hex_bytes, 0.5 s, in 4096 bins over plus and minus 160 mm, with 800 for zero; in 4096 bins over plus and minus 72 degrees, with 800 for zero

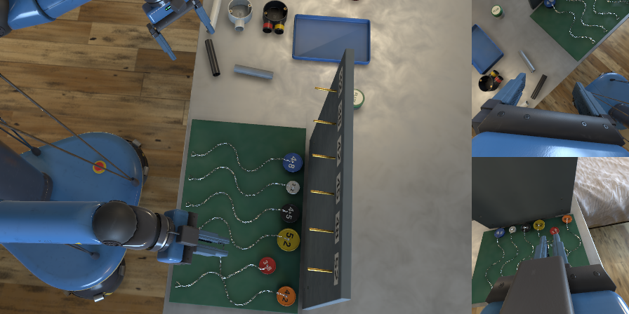R -32 993 151, 80 59 -9, -11 -1 -99, 13. L -104 989 616, 41 86 -31, -83 21 -52, 94. Camera 1973, 0 95 32, 100 0 0

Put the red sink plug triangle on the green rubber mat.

3A07529077F17D980EFFF800800800800800800000
